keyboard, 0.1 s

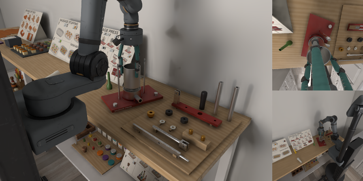R -21 393 929, 0 100 0, 100 0 -4, 80. Base. Camera 546, 0 47 88, 100 0 0

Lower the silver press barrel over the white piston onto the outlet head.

> a1 f2 x9
